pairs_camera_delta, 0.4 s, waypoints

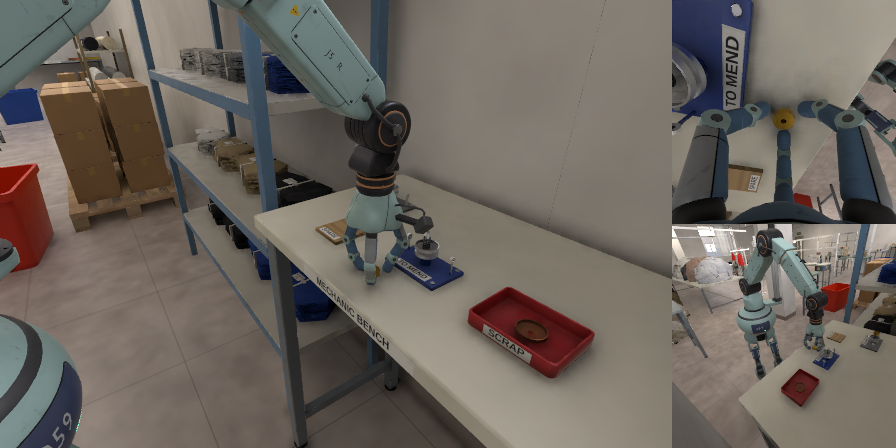R 65 78 663, 2 89 46, -95 17 -28, 37, tips 0 -27 146, 23 13 146, -23 13 146. Base. Camera 390, -3 -89 -46

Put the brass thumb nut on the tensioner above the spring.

position x=+0 y=+0 z=+0 rotation rx=-0.2 ry=+0.1 rz=+0.3 grip=-10 thumb thumb_x=+0 thumb_y=+5 thumb_z=+0 index index_x=-4 index_y=-2 index_z=+0 middle middle_x=+4 middle_y=-2 middle_z=+0 | base forward=+0 left=+0 turn_left=+0.0
